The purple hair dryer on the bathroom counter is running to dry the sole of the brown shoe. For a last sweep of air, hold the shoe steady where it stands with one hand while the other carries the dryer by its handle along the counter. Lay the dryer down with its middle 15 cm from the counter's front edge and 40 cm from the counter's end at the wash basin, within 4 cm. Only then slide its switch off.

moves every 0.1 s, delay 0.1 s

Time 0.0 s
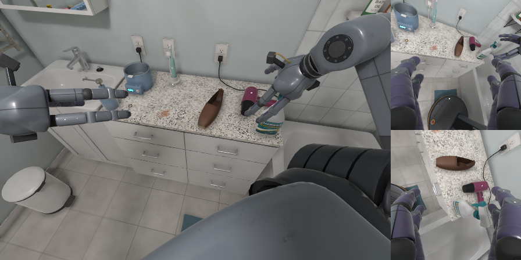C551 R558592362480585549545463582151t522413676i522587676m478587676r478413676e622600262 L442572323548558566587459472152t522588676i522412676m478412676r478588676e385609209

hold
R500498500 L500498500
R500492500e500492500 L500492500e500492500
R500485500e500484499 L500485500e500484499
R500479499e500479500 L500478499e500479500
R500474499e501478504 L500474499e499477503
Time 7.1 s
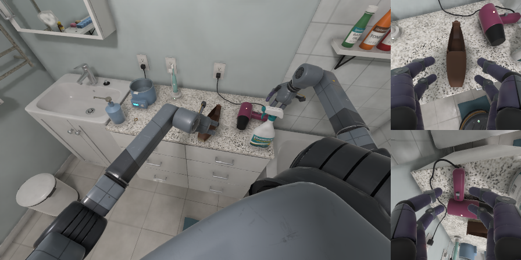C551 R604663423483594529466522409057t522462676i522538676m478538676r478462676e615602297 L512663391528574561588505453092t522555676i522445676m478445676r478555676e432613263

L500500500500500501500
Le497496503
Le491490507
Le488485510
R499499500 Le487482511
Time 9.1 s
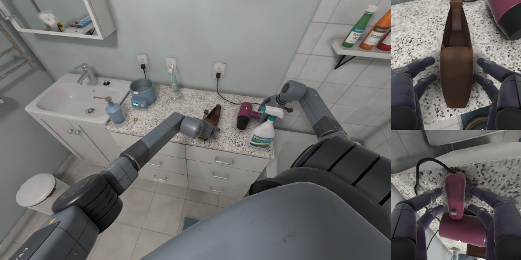C551 R600686426483594529467522408057t522462676i522538676m478538676r478462676e607608302 L515684400528574561588505453092t522555676i522445676m478445676r478555676e443601275

hold
hold
hold
Rt500505500i500495500m500495500r500505500 Lt500496500i500505500m500505500r500495500
hold
Rt500505500i500495500m500495500r500505500 Lt500496500i500505500m500505500r500495500
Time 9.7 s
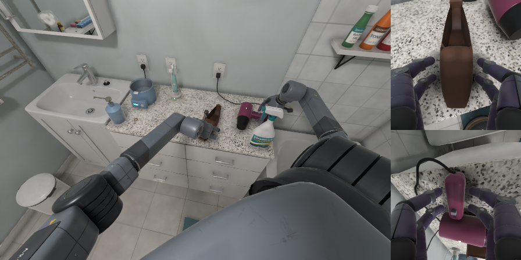C551 R600686427483594529467522408055t522463676i522537676m478537676r478463676e608608302 L516685400528574561588506453091t522555676i522445676m478445676r478555676e443601275

Rt500505500i500495500m500495500r500505500 Lt500496500i500505500m500505500r500495500
Rt500505500i500495500m500495500r500505500 Lt500496500i500505500m500505500r500495500
Rt500505500i500495500m500495500r500505500 Lt500495500i500505500m500505500r500495500
Rt500505500i500495500m500495500r500499500 Lt500495500i500505500m500505500r500495500
Rt500499500i500500499m500495500r500499500 Lt500495500i500505500m500505500r500499500
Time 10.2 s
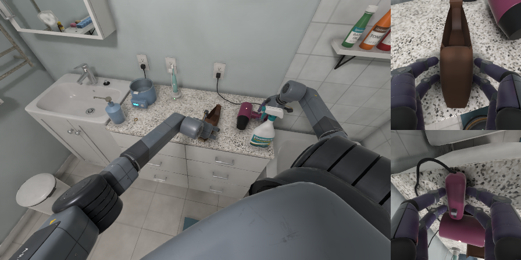C551 R600685427483594529467522408040t522471676i522530676m478529676r478469676e608608302 L516685400528574561588506453076t522548676i522453676m478453676r478547676e443601275

Rt500499500m500495500 Lt500495500i500505500m500505500r500501500
Rt500508497i500490497m500491497r500511497 Lt500495500i500505500m500505500r500501500
Rt500518494i500477493m500480492r500524492 Lt500499500i500500499m500505500
Rt500526490i500466487m500468486r500536486 Li500499500m500505500
Rt500525490i500465486m500467485r500535486 Lt500497500i500503500m500502500r500497500
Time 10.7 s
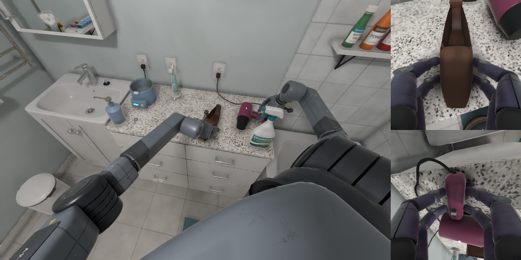C551 R600686426483594529467522408036t522473675i522528675m478525676r478470676e608608302 L516685400528574561588505453067t522543677i522457676m478460676r478548676e443601275

Lt500487497i500518497m500516496r500483497
Lt500477495i500531493m500529492r500470494
Lt500473492i500537489m500535488r500463490
R499496500 Lm500534489r500465491
R499487500 L499501500
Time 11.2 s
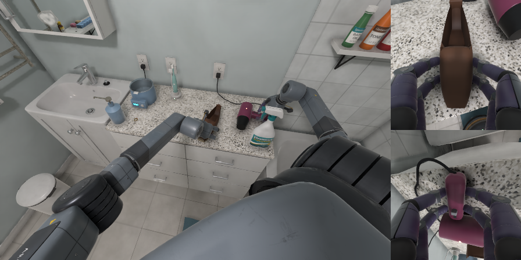C551 R600686426483594529467522408035t522474675i522527675m478525675r478471675e607608302 L516685400528574561588505453063t522541676i522459676m478463675r478544675e443601275

R499477500
R499469501501500500500e506494497 L499501500
R498463501e506494497
R497464500
R497467500
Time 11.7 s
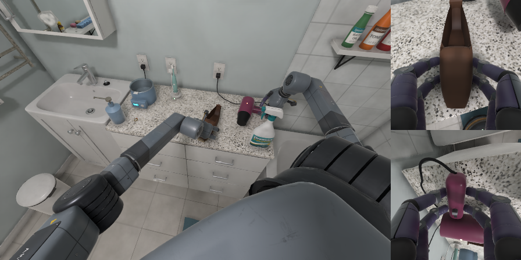C551 R600672427484594530467524409034t522475675i522528675m478526676r478472675e610605301 L516685400528574561588505453063t522541676i522459676m478462675r478544675e443601275

R496472500
R496477501
R498487500
hold
Rt500522492i500464485m500466485r500532487
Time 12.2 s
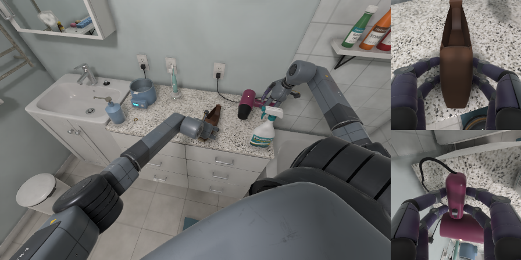C551 R599661427484594530467523409034t522475675i522528675m478526676r478472675e613601301 L516685400528574561588505453063t522541676i522459676m478463675r478544675e443601275

hold
R495495501500500502500
R483485503500499502500
R470476506500497502500
R460473509500496501500
R454476511500495501500e493495519
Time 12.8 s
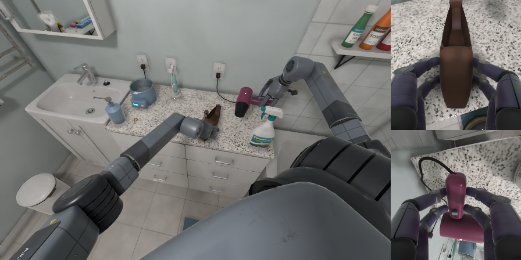C551 R591656428483594529468523408034t522475675i522528675m478526676r478472675e613600303 L515685400528574561588506453063t522541676i522459676m478462675r478544675e443601275

R452482515500494501500e488497523
R451488517500494502500
R451493518500493502500
R451496517501493502500
R450498515501493502500e475505523
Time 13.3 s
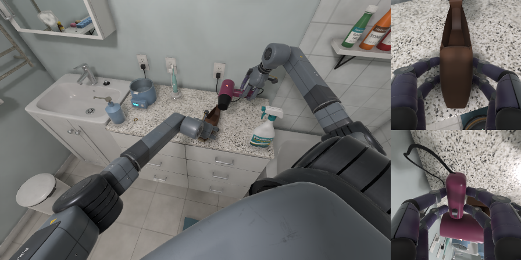C551 R566648436480594526479522405034t522475675i522528675m478526676r478472675e606597317 L516685400528574561588505453063t522541676i522459676m478462675r478544675e443601275

R448498513500493502500e472507522
R447498510500493502500e472507520
R447498507501493502500e473507517
R447498504501493502500e473506515
R448499501501493502500e474505515
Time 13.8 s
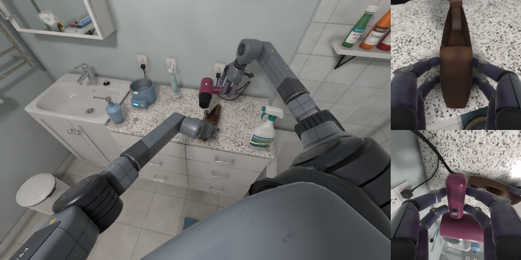C551 R537648442477594524491522403034t522475675i522528675m478526676r478472675e592599328 L516685400528574561588505453063t522541676i522459676m478463675r478544675e443601275

R447499499500493502500e473506512
R447500498500494501500
R448504497500494502500
R450512496500494502500
R454521497500495502500
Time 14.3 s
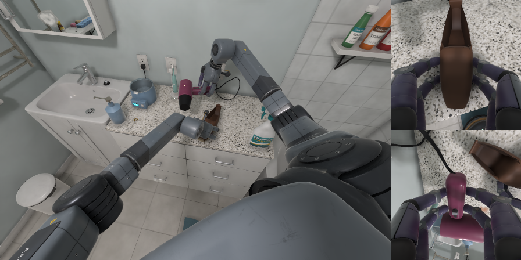C551 R509649441474594521503523403034t522475675i522528675m478526676r478472675e576602335 L516685400528574561588505453063t522541676i522459676m478463675r478544675e443601275

R460529497500497502500t500521493i500463484m500466484
R467536498
R474541498e476512498
R482541499
R488538499
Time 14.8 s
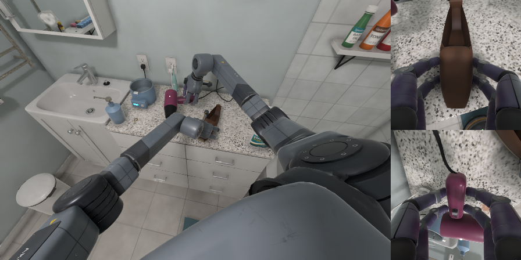C551 R488667440473594519508522403034t522475675i522528675m478526676r478472675e562606336 L516685400528574561588505453063t522541676i522459676m478462675r478544675e443601275

R494532500
R497526500
R498519500
R498512500
R500506499500499501500
